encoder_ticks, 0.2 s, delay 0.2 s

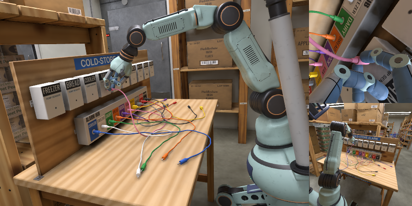R joints -21 9 81 -21 46 28, 607 163 219, 57 1 -82, 82 2 57, 18, tips 0 28 100, 11 1 141, -11 1 141. Torso joints 81. Base. Camera 103 909 371, 37 -89 -26, -93 -36 -8
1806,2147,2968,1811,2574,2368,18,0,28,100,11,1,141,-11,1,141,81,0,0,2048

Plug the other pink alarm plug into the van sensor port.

1811,2162,2943,1818,2581,2357,3,0,28,100,-4,0,133,5,0,133,81,0,0,2048
